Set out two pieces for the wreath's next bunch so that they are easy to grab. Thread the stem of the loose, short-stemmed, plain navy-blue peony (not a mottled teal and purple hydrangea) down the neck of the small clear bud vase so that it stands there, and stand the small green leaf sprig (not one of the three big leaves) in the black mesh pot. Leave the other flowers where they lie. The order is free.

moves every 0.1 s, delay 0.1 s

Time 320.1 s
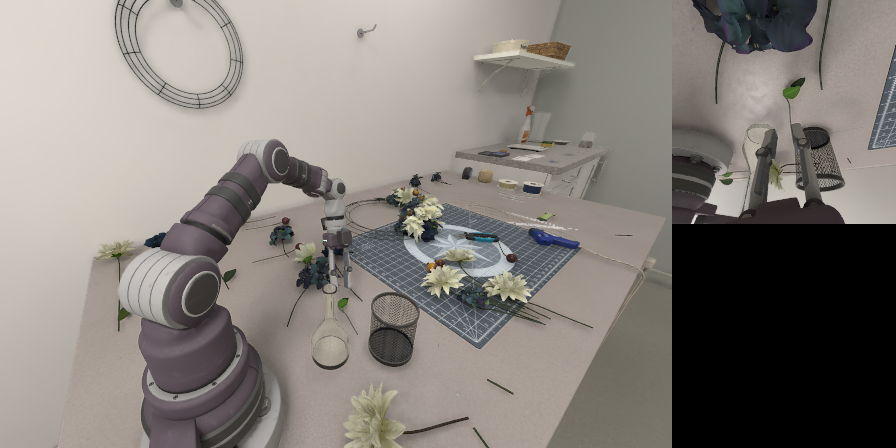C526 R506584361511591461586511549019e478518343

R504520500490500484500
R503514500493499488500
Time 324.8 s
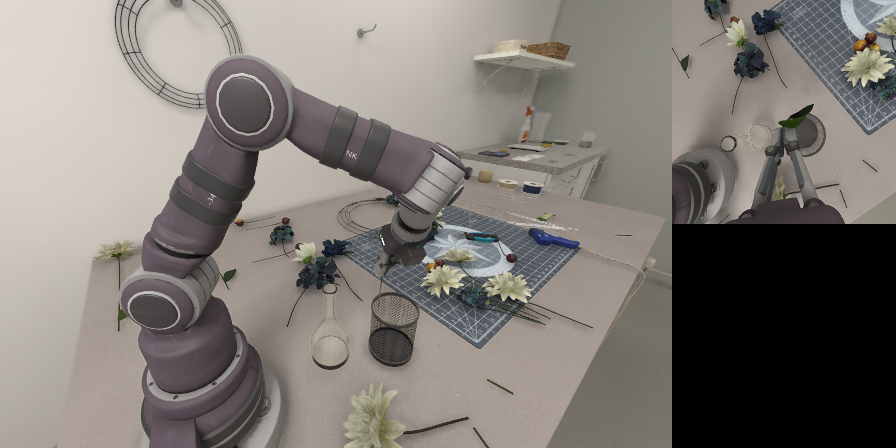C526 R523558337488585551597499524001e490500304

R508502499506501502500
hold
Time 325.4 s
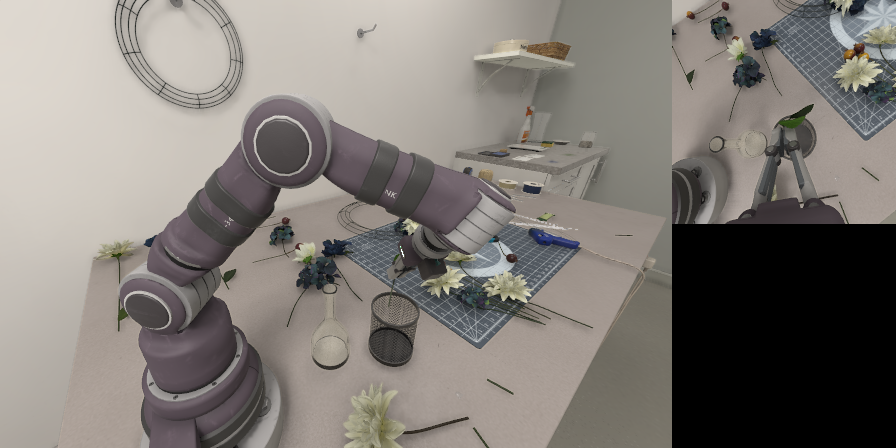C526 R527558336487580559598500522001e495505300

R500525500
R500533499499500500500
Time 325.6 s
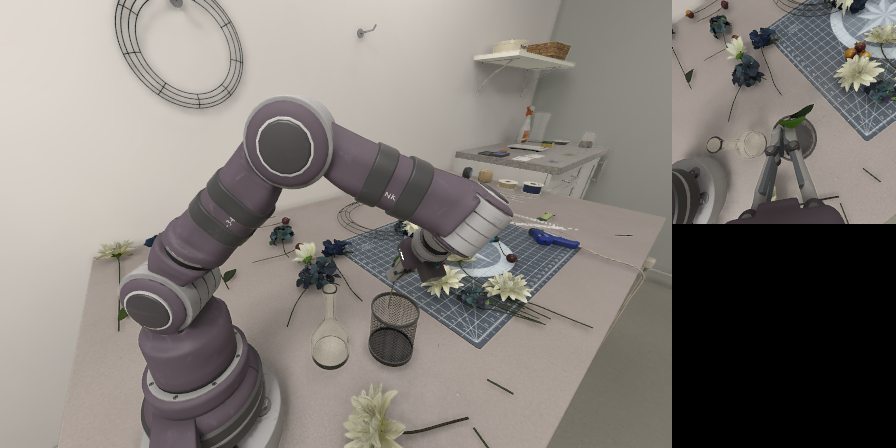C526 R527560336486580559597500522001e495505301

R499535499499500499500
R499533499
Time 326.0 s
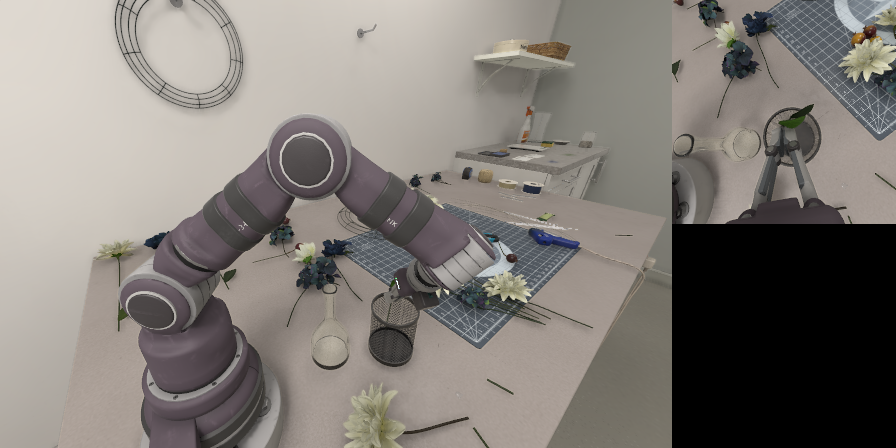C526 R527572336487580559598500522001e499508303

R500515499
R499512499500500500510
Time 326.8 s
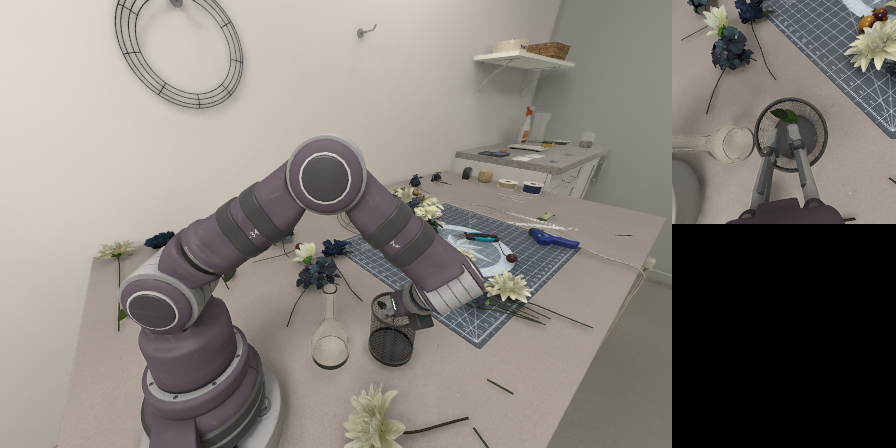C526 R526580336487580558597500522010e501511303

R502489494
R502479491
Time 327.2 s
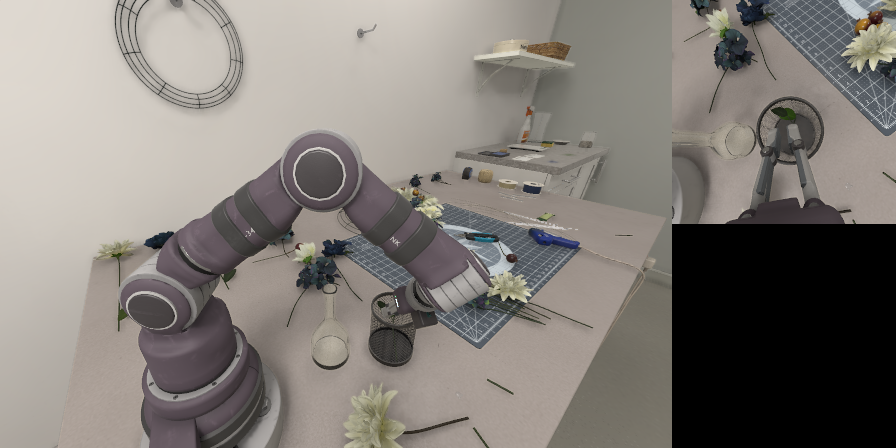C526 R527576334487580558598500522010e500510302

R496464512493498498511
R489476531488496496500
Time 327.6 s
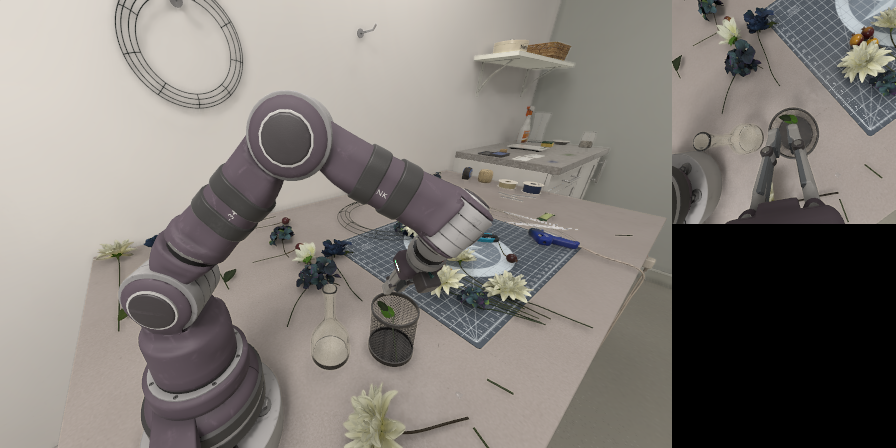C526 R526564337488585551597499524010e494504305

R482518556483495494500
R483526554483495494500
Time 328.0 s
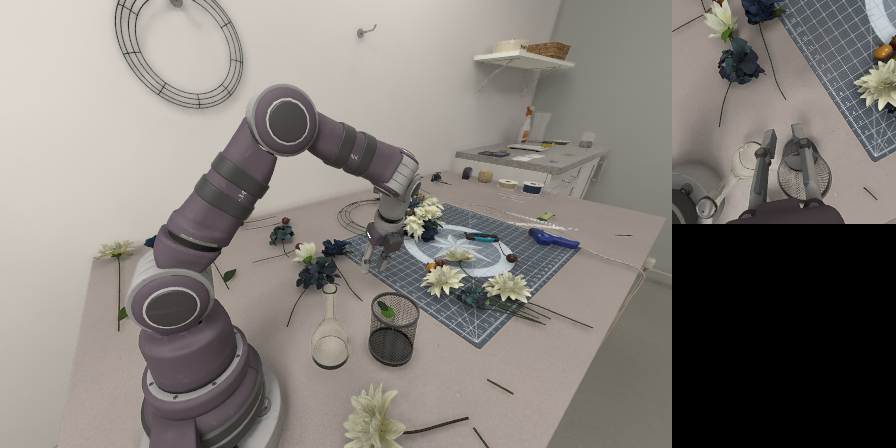C526 R520569357491595531595499531021e490503319

R485539545483494494500
R488540538484495494500
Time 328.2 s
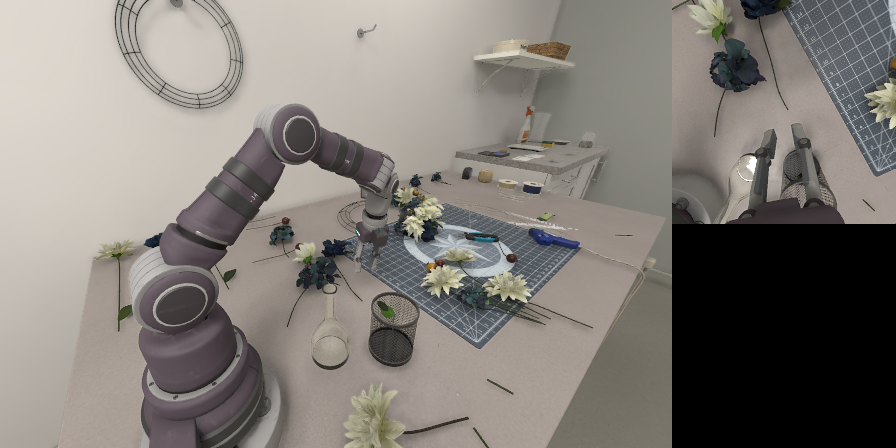C526 R517575366494598520594499535021e490508327

R491538530486496495500
R494530519490497496500
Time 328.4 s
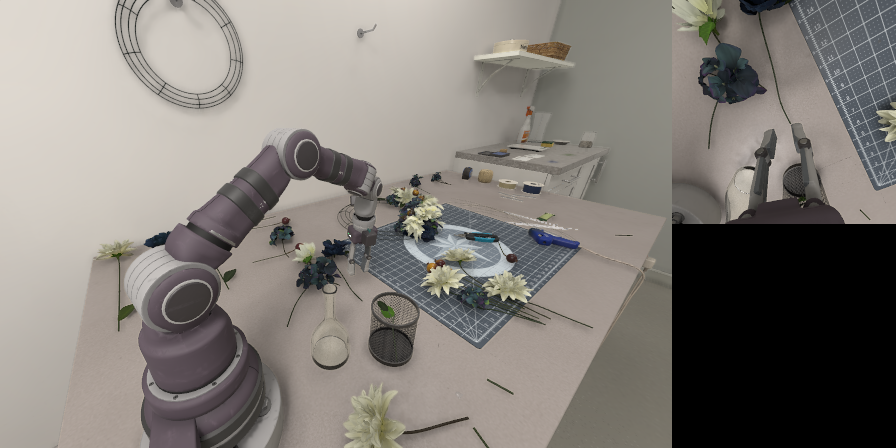C526 R515582373496599510592500538021e489515335

R497522511494498497500
R499512505
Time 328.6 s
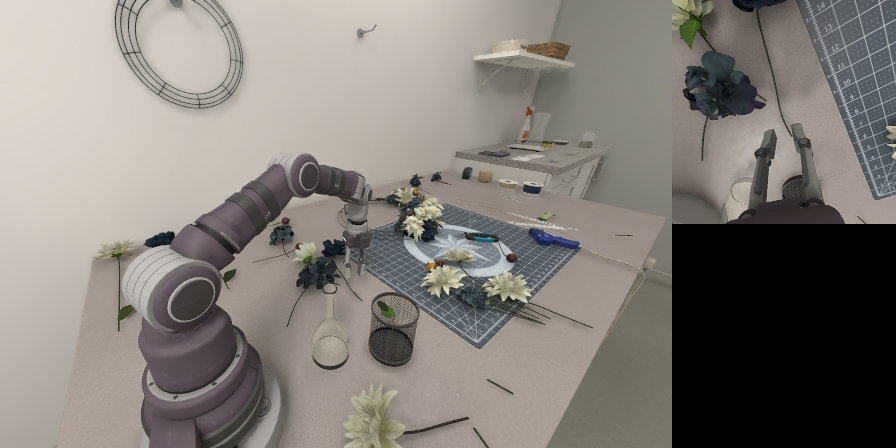C526 R513588377499600502592500540021e488523340

hold
hold
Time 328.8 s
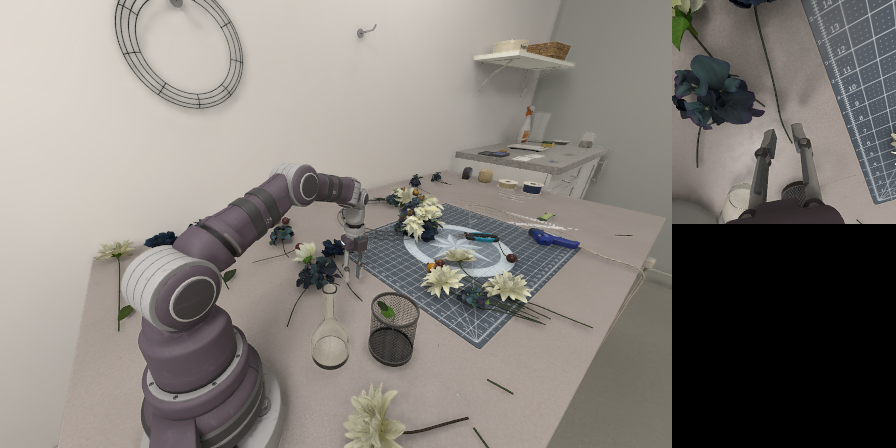C526 R513591378500600500591500541021e488526342

hold
R499506499
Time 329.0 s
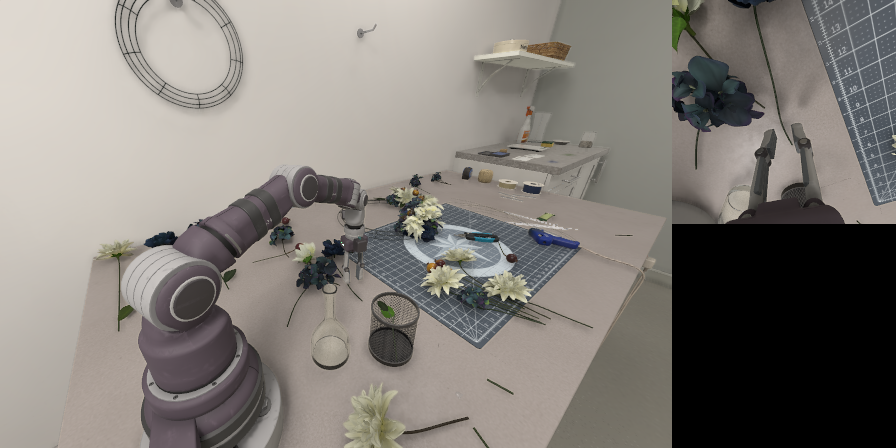C526 R513591378500600500591500541021e488526342

R499513498499500501500
R498517498
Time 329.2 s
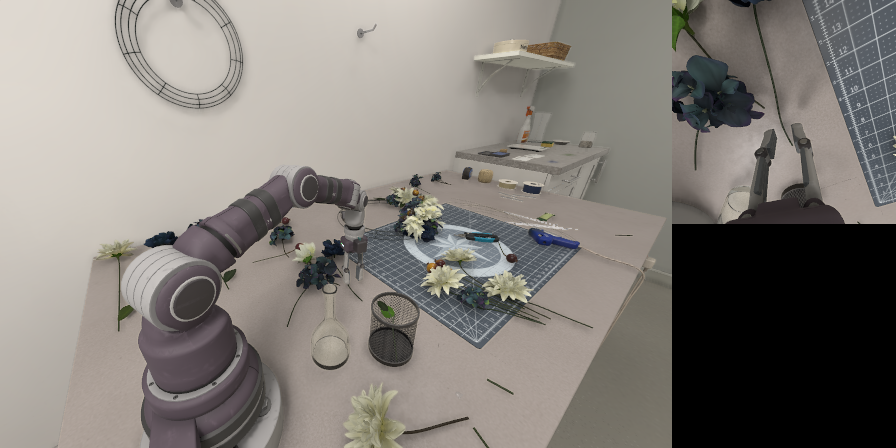C526 R513592378500600500591500541021e488526342

R498518498
R499514499500499500500
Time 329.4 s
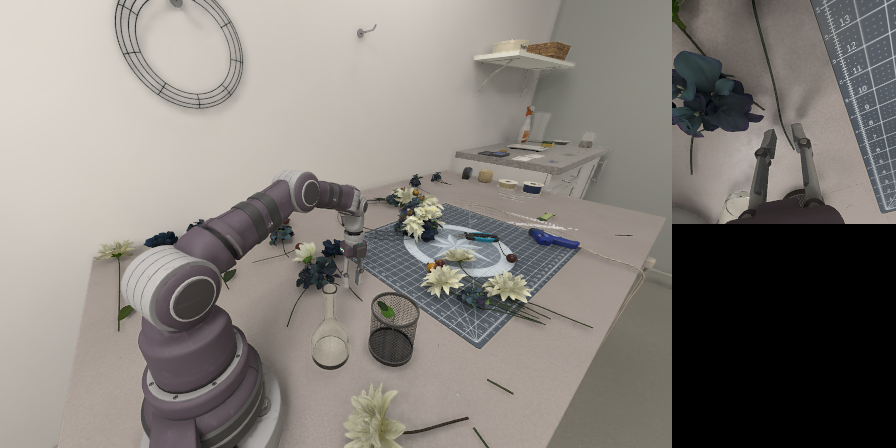C526 R513596378500600499591501541021e488528342

R500510500
R500505500
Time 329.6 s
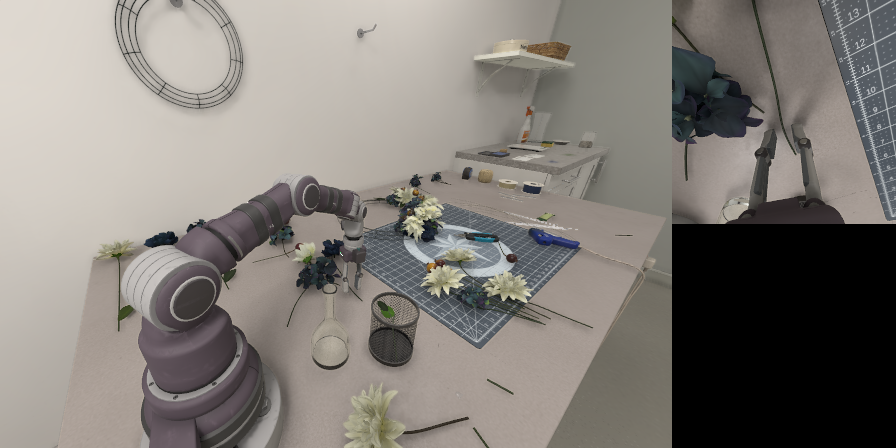C526 R512598378500600499591501541021e488530343

hold
R500501500
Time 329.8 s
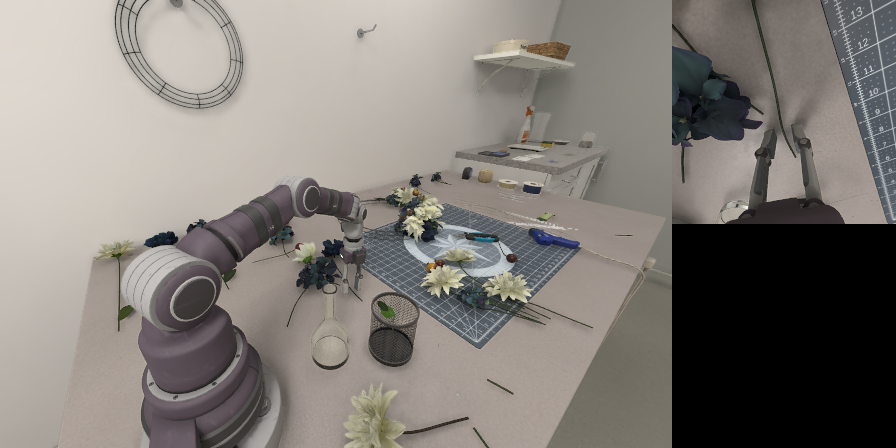C526 R512599378500600499591501541021e488530343

hold
R500501500500500500479
hold
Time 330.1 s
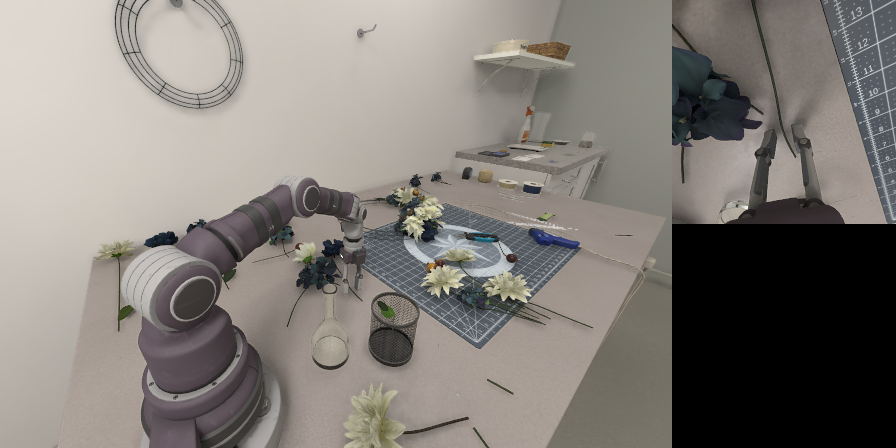C526 R512599378500600499591500541021e488530343

hold
hold
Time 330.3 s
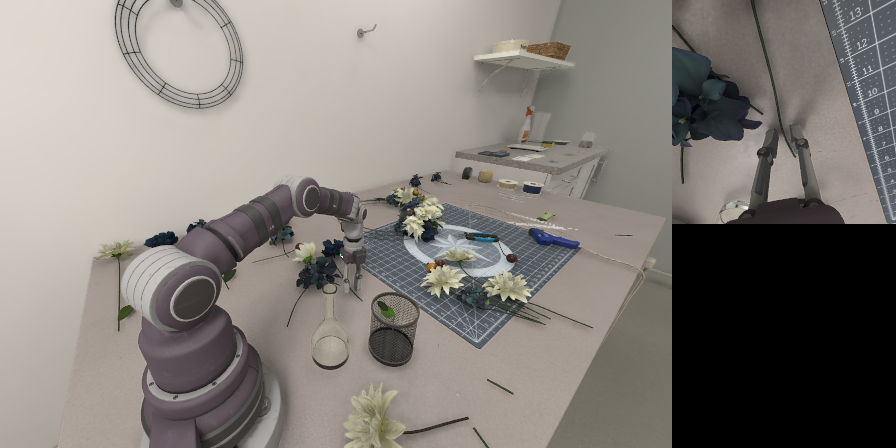C526 R513599378500600499591500541013e488530343

hold
hold
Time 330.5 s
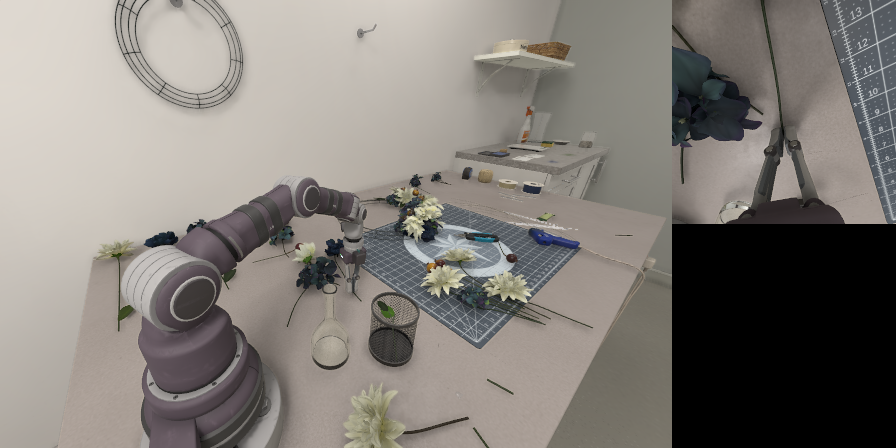C526 R512599378500600499591500541003e488530343

hold
hold
R500495500
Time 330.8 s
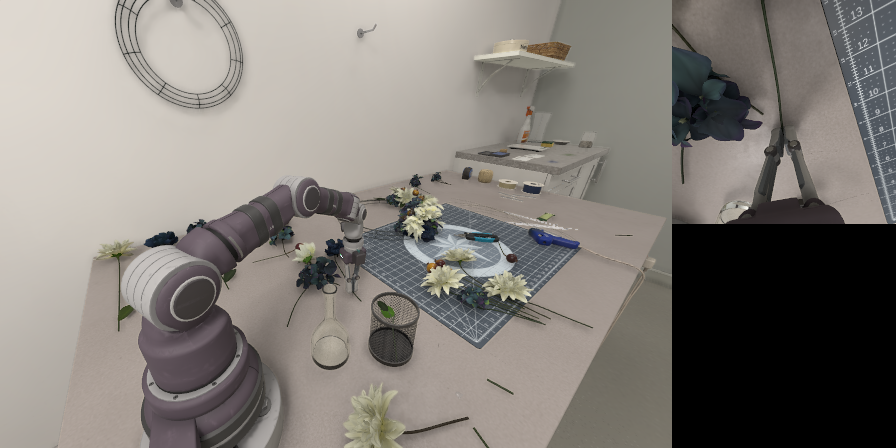C526 R512599378500600499591500541002e488530343

R500488500501500500500
R499478502505500498500
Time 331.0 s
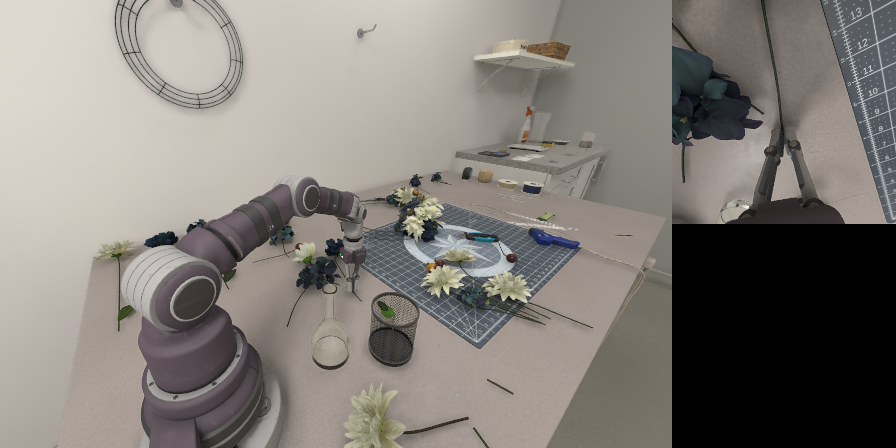C526 R512598378500600499591500541002e488530343

R497470503510500495500
R490463501515500493500
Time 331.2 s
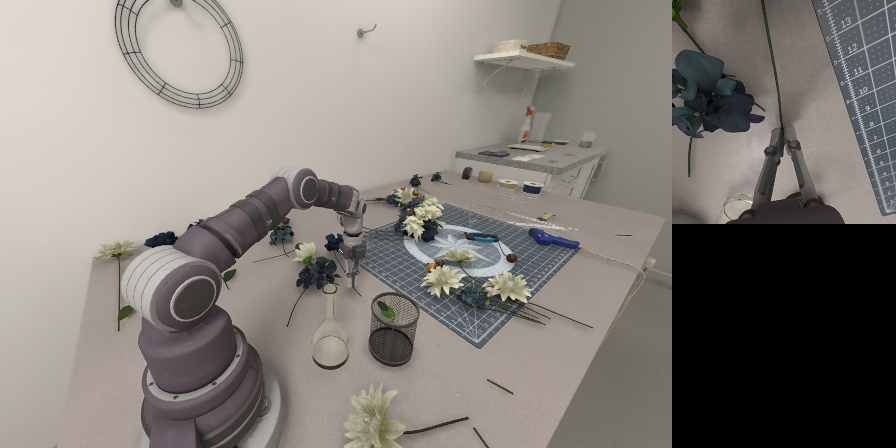C526 R512594378501600503591498541002e488527342

R482461496517500492500
R469468487516500492500
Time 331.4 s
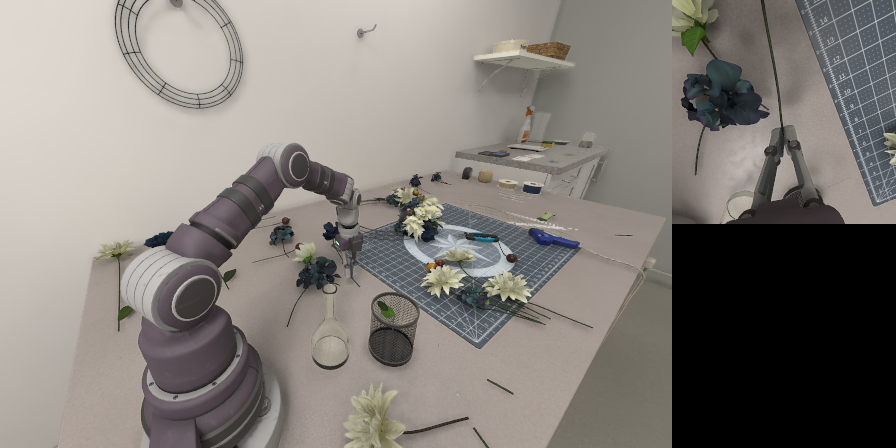C526 R510587378506599513591489541002e485518340

R459480477513500493500
R453494469509500496500
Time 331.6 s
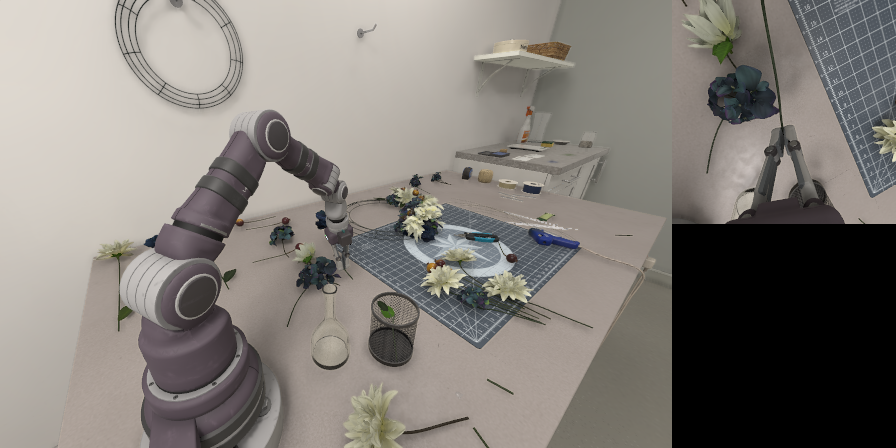C526 R505581376512597523590480539002e480508335

R452505465
R453513463498500501500
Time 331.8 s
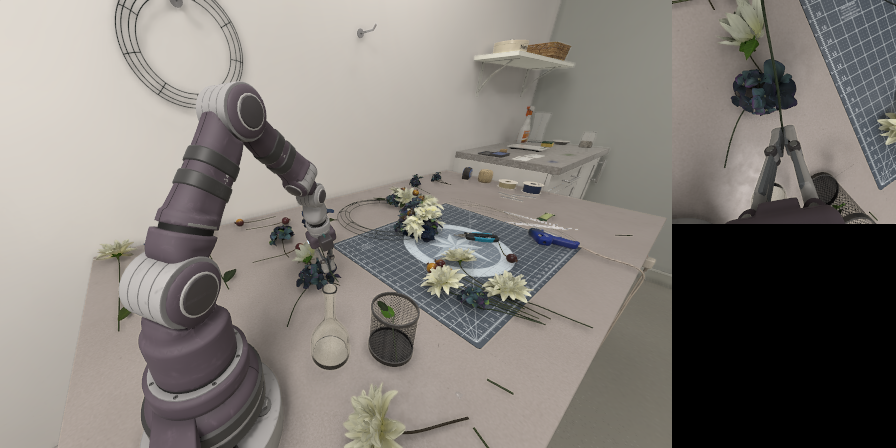C526 R496580371514595528589475538002e474502330

R455518462493500503500
R458522461488500506500
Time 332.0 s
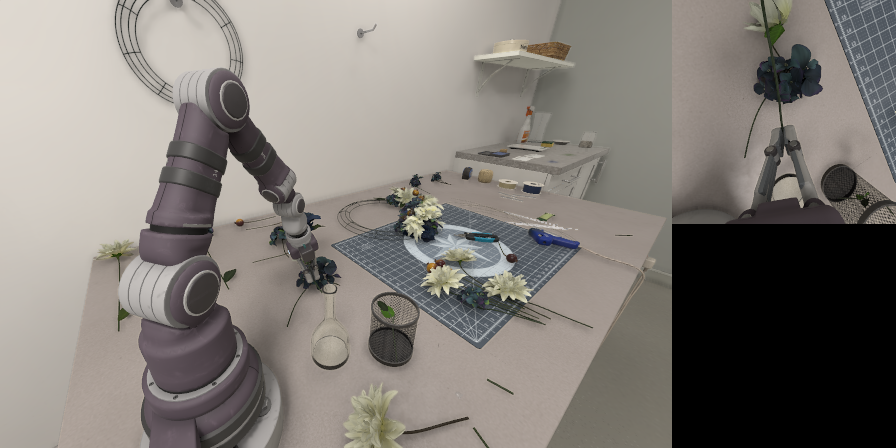C526 R488583364514595527589476538002e471499327

R461524462484500508500
R467523466482500509500
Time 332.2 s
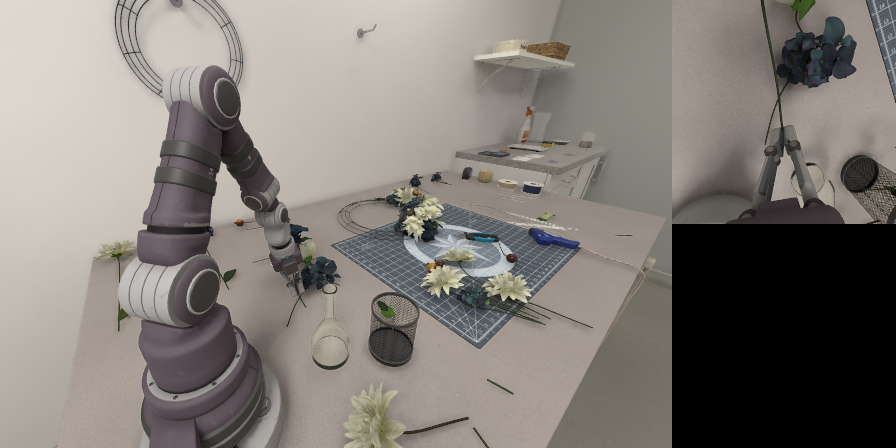C526 R481586358510597521590482539002e469498326

R473521471482500509500
R482521480486500507500
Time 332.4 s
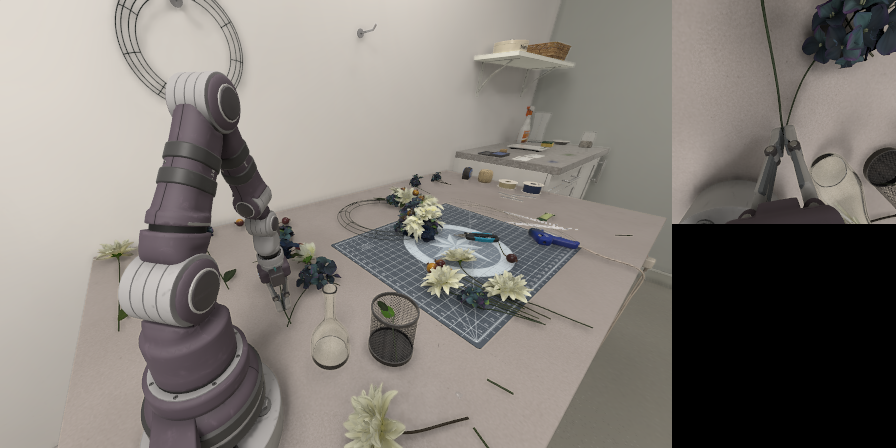C526 R475591352505599510591491541002e468499328

R490521488491500504500
R496517494496500502500
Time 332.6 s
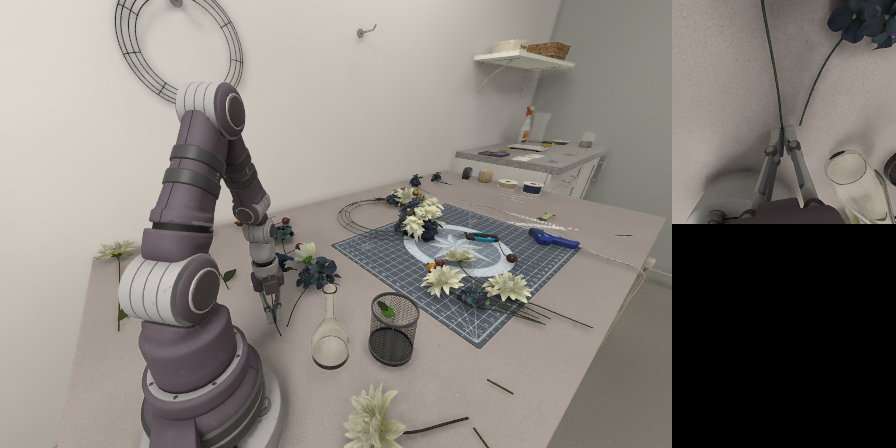C526 R472594348501600502591498541002e468501331

R499512498499500501515
R500507500
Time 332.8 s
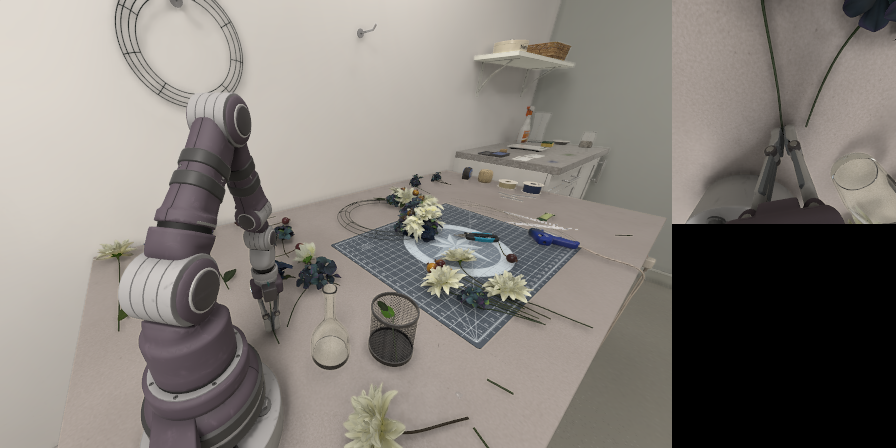C526 R471597347500600499591500541002e469504335

R500503500
hold
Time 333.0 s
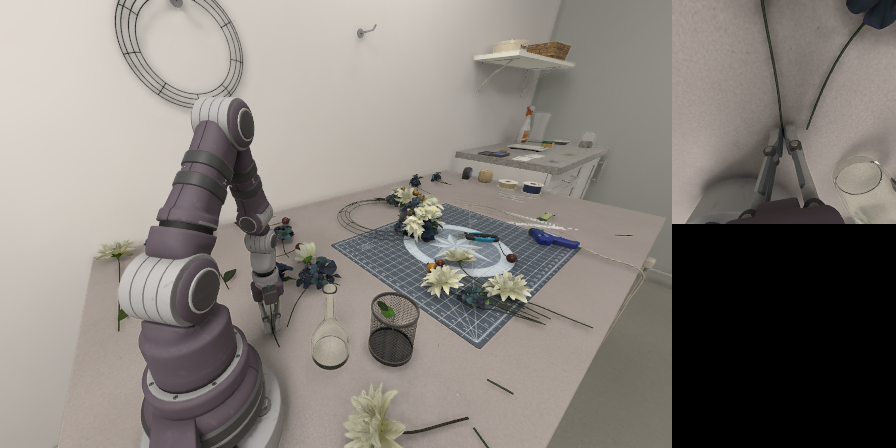C526 R471599347500600500591500541008e469505336

hold
hold
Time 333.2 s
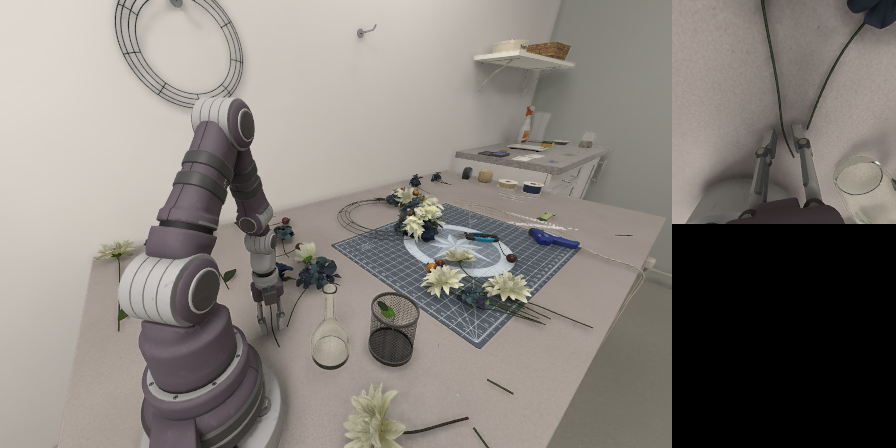C526 R471599347500600500591500541021e469505336

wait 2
R499498505499501500500
R497495511498501499500
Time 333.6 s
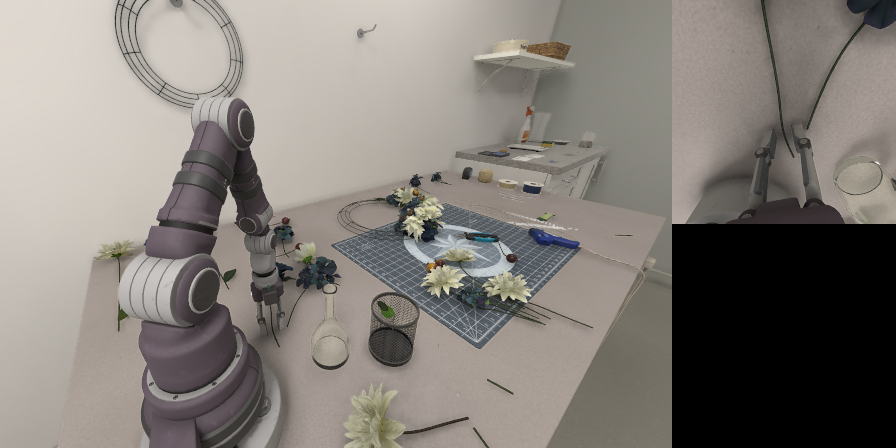C526 R471599347500600500591500541021e469505336

R493493523495503498500
R489493534493504497500
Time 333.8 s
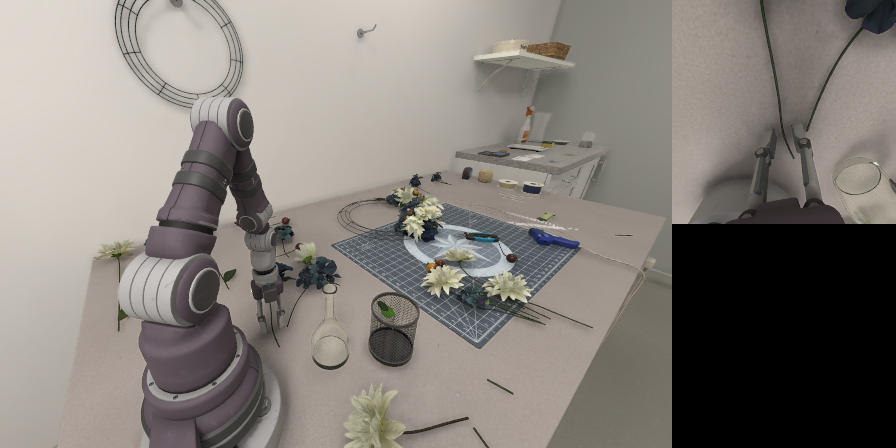C526 R471598349500600499591500541021e469505336

R486496544492506497500
R484500548491506496500
